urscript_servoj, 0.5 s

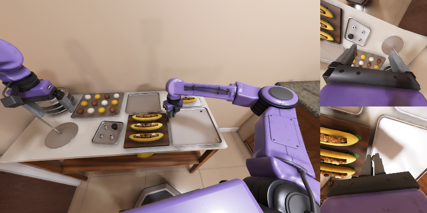R joints 102 46 75 105 -53 -98 -107, 491 -169 79, 0 0 -100, 25 -97 0, 11. L joints 168 16 0 98 7 -84 27, 479 320 265, 0 0 -100, 0 100 0, 94. Torso joints 677. Base. Camera 127 -17 591, 65 -15 -74, -22 -98 0
servoj([1.7850, 0.7980, 1.3063, 1.8346, -0.9308, -1.7131, -1.8677]) # right
rq_move(225) # right
servoj([2.9393, 0.2871, 0.0081, 1.7172, 0.1197, -1.4594, 0.4727]) # left
rq_move(0) # left
set_torso([0.677])
set_base([0.000, 0.000, 0.0000])

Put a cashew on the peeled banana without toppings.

servoj([1.8969, 0.4725, 1.1791, 1.6199, -0.8210, -1.5743, -0.9319]) # right
rq_move(228) # right
servoj([2.9401, 0.2873, 0.0082, 1.7160, 0.1210, -1.4618, 0.4731]) # left
set_base([0.000, 0.000, -0.0002])
